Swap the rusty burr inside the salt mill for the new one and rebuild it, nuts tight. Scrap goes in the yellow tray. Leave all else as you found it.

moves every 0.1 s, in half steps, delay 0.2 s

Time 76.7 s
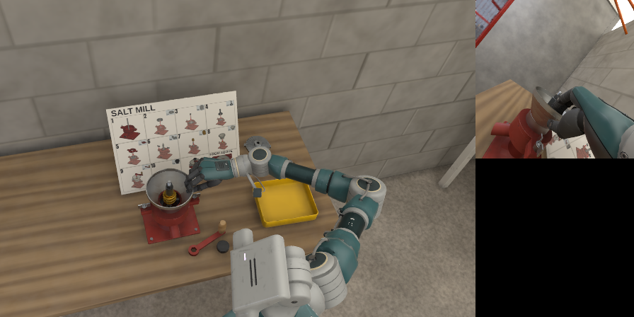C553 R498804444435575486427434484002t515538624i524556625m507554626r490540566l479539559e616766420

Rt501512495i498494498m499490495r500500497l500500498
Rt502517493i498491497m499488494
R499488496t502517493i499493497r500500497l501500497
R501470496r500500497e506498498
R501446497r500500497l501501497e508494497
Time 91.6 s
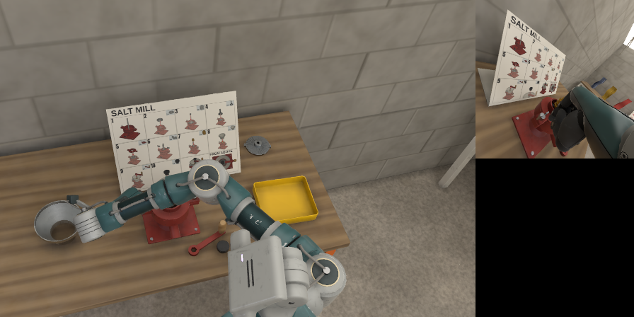C553 R461807429522594526561466572000t521544580i517548625m506544574r490541567l478539559e511740410

R508512499498508501500
R502504499
hold
hold
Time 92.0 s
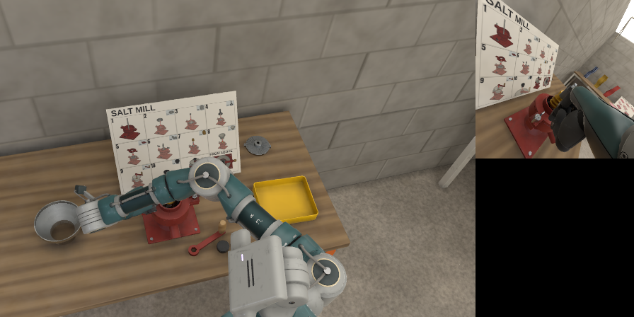C553 R464809430523594523568467566000t521544580i517548625m506544574r490541567l478539559e512740411

R501500497
hold
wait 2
R500512500500498500500
R500526500e501530502
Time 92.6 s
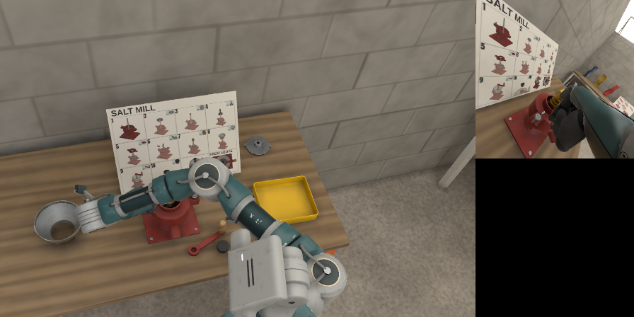C553 R464809429524594523568467566000t521544580i517548625m506544574r490541567l478539559e512740411

R500534500
R502530499
R505516502
R511504507
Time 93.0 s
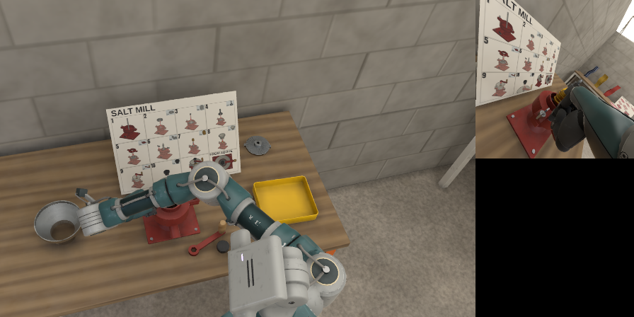C553 R464815430524595523567467566000t521544580i517548625m506544574r490541567l478539559e511745411

R514500510e515510514
R512500511
R510500511
R506498513
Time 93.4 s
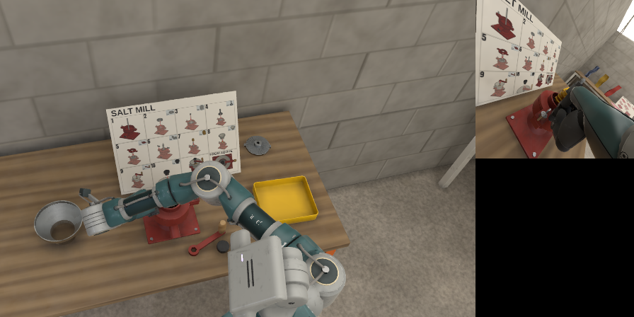C553 R466816432523595523567467566000t521544580i517548625m506544574r490541567l478539559e514747413

R503498514
R501498515
R497498516
R493500517e501512497
